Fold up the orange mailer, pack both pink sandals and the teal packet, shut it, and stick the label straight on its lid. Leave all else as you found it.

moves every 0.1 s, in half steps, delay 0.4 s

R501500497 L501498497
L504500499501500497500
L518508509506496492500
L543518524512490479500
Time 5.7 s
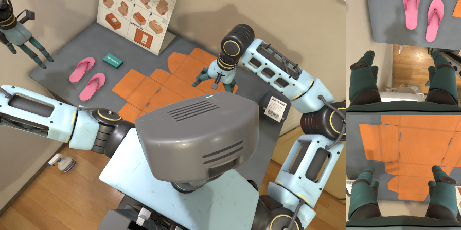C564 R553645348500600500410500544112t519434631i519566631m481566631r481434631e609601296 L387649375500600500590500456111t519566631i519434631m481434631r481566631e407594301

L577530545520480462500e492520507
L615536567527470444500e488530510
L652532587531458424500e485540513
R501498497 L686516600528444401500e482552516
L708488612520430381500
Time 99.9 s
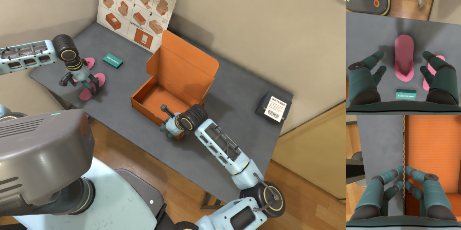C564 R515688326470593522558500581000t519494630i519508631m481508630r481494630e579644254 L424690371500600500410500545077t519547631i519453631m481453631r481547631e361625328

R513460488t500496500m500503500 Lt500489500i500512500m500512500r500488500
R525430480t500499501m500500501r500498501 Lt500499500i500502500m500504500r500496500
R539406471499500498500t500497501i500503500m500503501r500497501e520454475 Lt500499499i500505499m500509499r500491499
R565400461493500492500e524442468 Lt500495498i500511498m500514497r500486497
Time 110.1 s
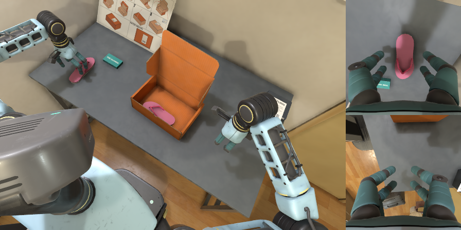C564 R562653303500600500559500580030t519477631i519523631m481523631r481477631e587622234 L407685395500600500407500537077t519547631i519453631m481453631r481547631e364625332

R501500496 L499516496t500488500i500513500
L499506498t500488500i500512500m500512500r500489500
Lt500490500i500511500m500512500r500488500
Lt500499500i500503500m500504500r500496500
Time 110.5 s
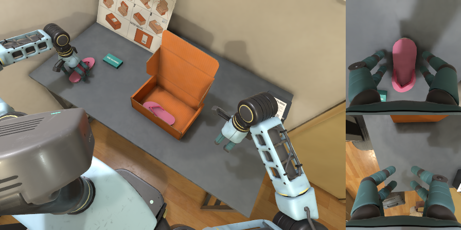C564 R562653303500600500559500580030t519477631i519523631m481523631r481477631e587622234 L407698394500600499407500536071t519543631i519456631m481456631r481544631e364626333

Lt500497499i500507499m500509498r500491498
Lt500494498i500512497m500514497r500486497
Li500511498
Lr500487498
L501496497
L499486498
L499470498
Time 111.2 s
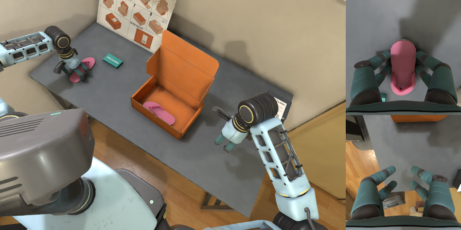C564 R562653303500600500559500580030t519477631i519523631m481523631r481477631e587622234 L407700394500600500407500536047t519532631i519468631m481465631r481535631e364626333

L499432498
L501400497
L501410497
hold
L499478498
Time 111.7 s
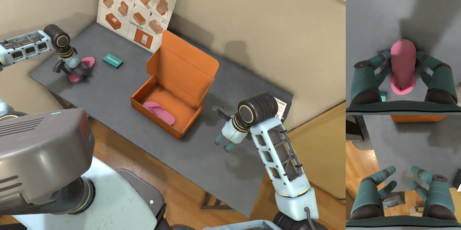C564 R562653303500600500559500580030t519477631i519523631m481523631r481477631e587622234 L406697394500600500407500536047t519532630i519468631m481465631r481535631e364626333

hold
hold
hold
L548482479503484495500
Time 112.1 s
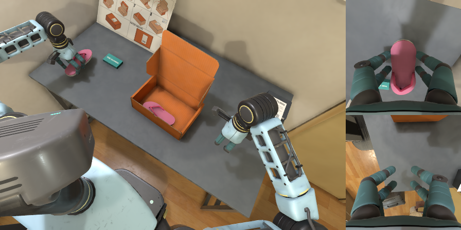C564 R562653303500600500559500580030t519477631i519523631m481523631r481477631e587622234 L407685394500600500407500536047t519532630i519468631m481465631r481535631e363625331

L595466460503466491500
L633452444504454486500
L646446436504448484500
L649446433505448482500
L649448433505448482500
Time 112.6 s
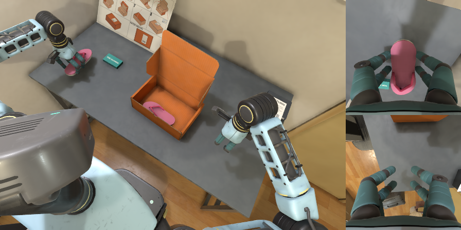C564 R562653303500600500559500580030t519477631i519523631m481523631r481477631e587622234 L408684394501600500406501535047t519532630i519468631m481465631r481535631e363625331

L650452431505448482500
L652458428503448482500e560490553
L650468424503448482500e572484557
L651476418502448480500
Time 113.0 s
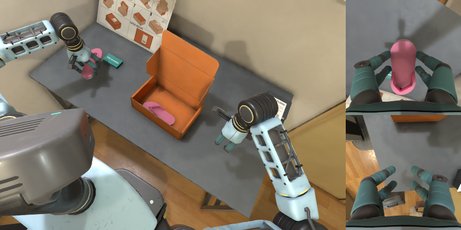C564 R562653303500600500559500580030t519477631i519523631m481523631r481477631e587622234 L430676385508600504401507509047t519532630i519468631m481465631r481535631e366624335

L649486414504448480500
L649492412505448482500
R499498498 L648498410505448482500
L650500410505448482500
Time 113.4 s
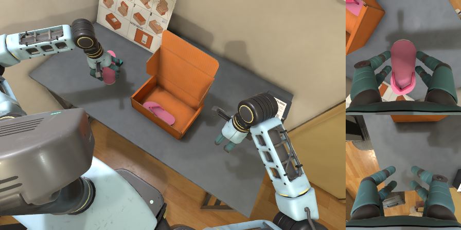C564 R562653303500600500559500580030t519477631i519523631m481523631r481477631e587622234 L454669375514598510403516480047t519532630i519468631m481465631r481535631e375623343

L650500408504448480500e662490536
L649500412504448480500e668488522
L645506428503452482500
L640518453504458484500
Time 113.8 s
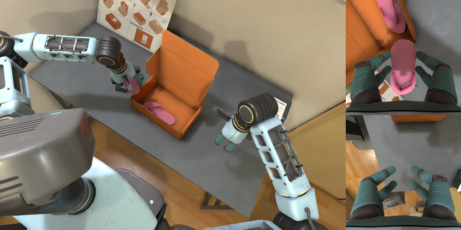C564 R562653303500600500559500580030t519477631i519523631m481523631r481477631e587622234 L478668362519597518415525454047t519532630i519468631m481465631r481535631e392621353

L621540500503472489500
L598562541502484493500
L569586560
L545602557e531548491
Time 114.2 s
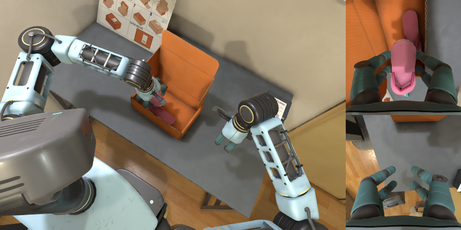C564 R562653303500600500559500580030t519477631i519523631m481523631r481477631e587622234 L502668349521594526434534432047t519532630i519468631m481465631r481535631e418620358

Re503500501 L527604540e519544494
L513592523
L505572511
L502548506t500496500i500508499m500510499r500490499
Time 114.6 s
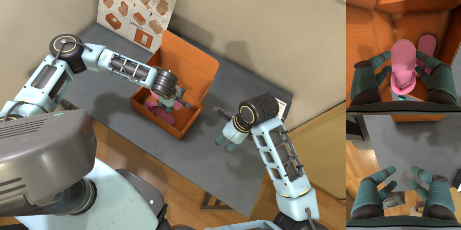C564 R562653302500600500559500580030t519477631i519523631m481523631r481477631e587622234 L520676352521593530445536425047t519532630i519468631m481465631r481535631e435624356

L501528504t500499500i500503500m500503500r500497500
Lt500501500i500499500m500499500r500501500
Lt500503500i500497500m500497500r500503500
Lt500503500i500496500m500496500r500503500
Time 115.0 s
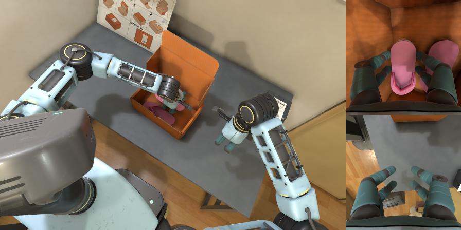C564 R562653302500600500559500580030t519477631i519523631m481523631r481477631e587622234 L524692357522593530445537425047t519532630i519468631m481465631r481535631e437630355

hold
Lm500500499r500502500
Lt500501500m500501500r500502500
hold
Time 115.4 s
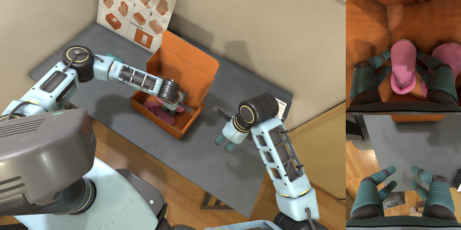C564 R562653302500600500559500580030t519477631i519523631m481523631r481477631e587622234 L524695357522593530445537425050t519533631i519467631m481463631r481537631e438632355

Lr500502500
hold
Lr500502500
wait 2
Lr500502500
L496500499
R496498499
hold
Lr500503500
Lr500503499
hold
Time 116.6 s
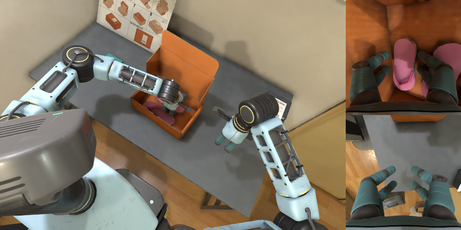C564 R562653302500600500559500580030t519477631i519523631m481523631r481477631e587622234 L524695358522593530445537425055t519536631i519464631m481462631r481539631e438632355

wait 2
Lr500502500
hold
Lr500502501
L496496499
L496484499r500501501
L494466495
L487426485t500501500i500499500r500498500
L479390471i500498500r500496500e484448509
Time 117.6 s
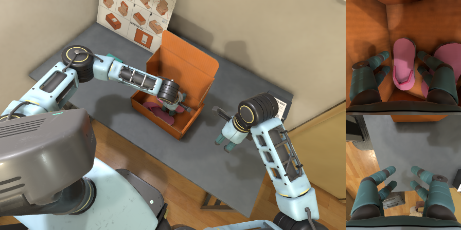C564 R562653303500600500559500580030t519477631i519523631m481523631r481477631e587622234 L524695358522593530445537425056t519536631i519464631m481462631r481540631e437632355

L459376448t500502500
L439382431t500507500i500493500m500495500r500503500
L409408436497500503500t500508501i500492500m500493500r500506500
L384436456495498504500
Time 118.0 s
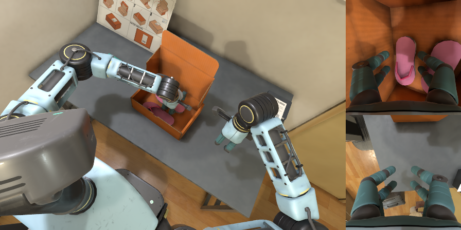C564 R562653303500600500559500580030t519477631i519523631m481523631r481477631e587622234 L523689356522593530445537425056t519536631i519464631m481462631r481541631e437630355

L362466492492498507500t500503500
L350484523488496510500e356492502
L346496543486496510500
L348502557485496511500
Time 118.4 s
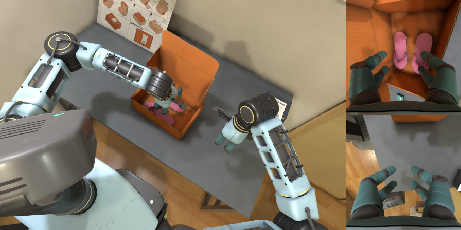C564 R562653302500600500559500580030t519477631i519523631m481523631r481477631e587623234 L513671347522593530445537425070t519543631i519457631m481458631r481542631e431622357

L359508573485496511500
L371516592485496511500
L392524611487496512500
L409530626487496512500e442510474
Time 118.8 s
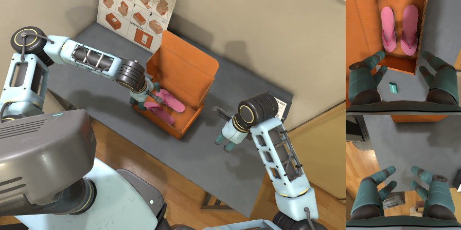C564 R562653303500600500559500580030t519477631i519523631m481523631r481477631e587623235 L490668350519595525445531422073t519545631i519455631m481455631r481544631e410620357

L423532637486496510500e472504485
L429536643486496510500
L433536644488496510500
L434538646490496509500
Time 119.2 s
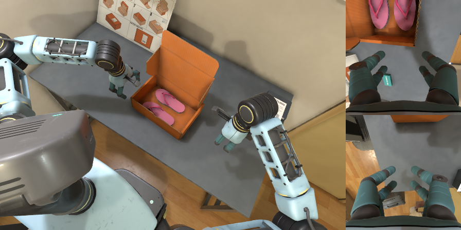C564 R562653303500600500559500580030t519477631i519523631m481523631r481477631e587623235 L470670365513598517445522419073t519545631i519455631m481455631r481545631e388623351

L436538645490496509500
L436536645490496509500
L436536645490496509500
L437534636490496509500
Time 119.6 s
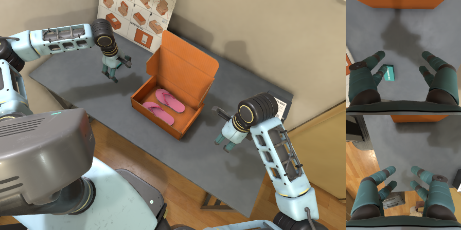C564 R562653303500600500559500580030t519477631i519523631m481523631r481477631e587622234 L459676387508599509445512417073t519545631i519455631m481455631r481545631e385624350

L455526598
L475514554
hold
hold
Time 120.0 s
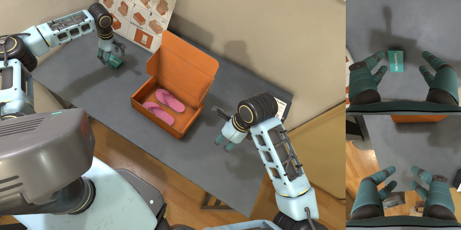C564 R562653303500600500559500580030t519477631i519523631m481523631r481477631e587622234 L449682411503600502447503415073t519545631i519455631m481455631r481545631e392626353

hold
L499500498
hold
hold
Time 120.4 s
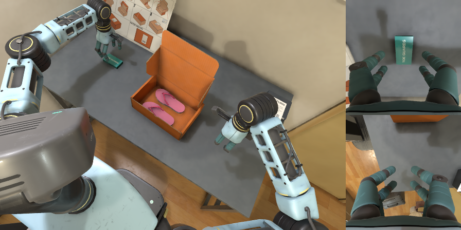C564 R562653303500600500559500580030t519477631i519523631m481523631r481477631e587622234 L444685420501600499448500415073t519545631i519455631m481455631r481545631e402627356

R501500497
hold
hold
hold
L499544496
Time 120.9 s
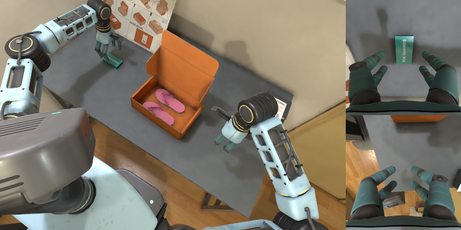C564 R562653303500600500559500580030t519477631i519523631m481523631r481477631e587622234 L444685420501600500448500415073t519545631i519455631m481455631r481545631e401627356

L501582496e511526501
L499590496
L499566496t500494500i500506500m500506500r500495500
L497536497t500488500i500512500m500512500r500488500
L499516496t500488500i500512500m500512500
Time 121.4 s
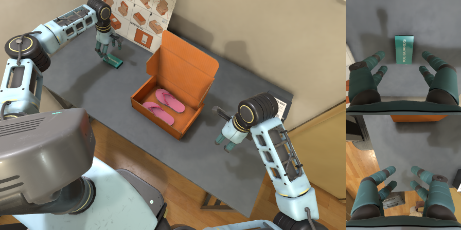C564 R562653303500600500559500580030t519477631i519523631m481523631r481477631e587622234 L444686420501600500448501415073t519545631i519455631m481455631r481545631e401627356

L499506498t500488500i500512500m500512500r500488500
Lt500499500i500502500m500502500r500498500
Lt500496499i500507499m500507499r500493499
Lt500493499i500511498m500511498r500489498
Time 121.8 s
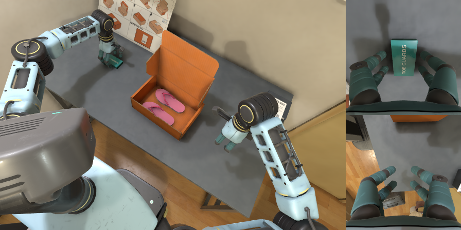C564 R562653303500600500559500580030t519477631i519523631m481523631r481477631e587622234 L444698420500600500448500415063t519540631i519460631m481460631r481540631e403631356

Lt500491498i500514497m500514497r500486497
hold
hold
L499496496
L499486496
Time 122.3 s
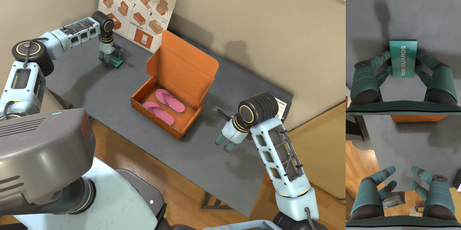C564 R562653303500600500559500580030t519477631i519523631m481523631r481477631e587622234 L444699420501600500448500415045t519531631i519469631m481469631r481531631e403632356

L499470498
L499430498
L499400498
L499410496
hold
L499480498
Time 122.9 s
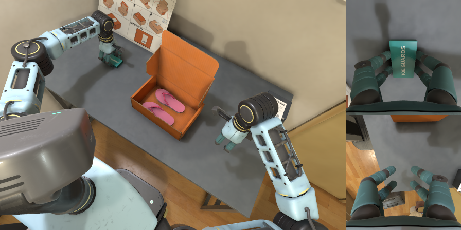C564 R562653303500600500559500580030t519477631i519523631m481523631r481477631e587622234 L444698420501600500447500415044t519530630i519469631m481470631r481531631e402631356

hold
hold
hold
hold
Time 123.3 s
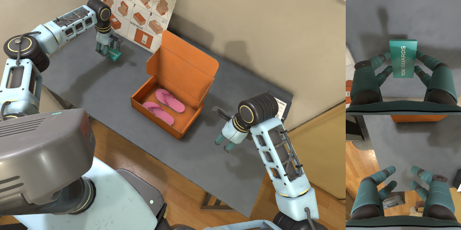C564 R562653303500600500559500580030t519477631i519523631m481523631r481477631e587622234 L444685420501600501448501415044t519530630i519469631m481470631r481531631e401627356

hold
L501498496
hold
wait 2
L510480451500520500500
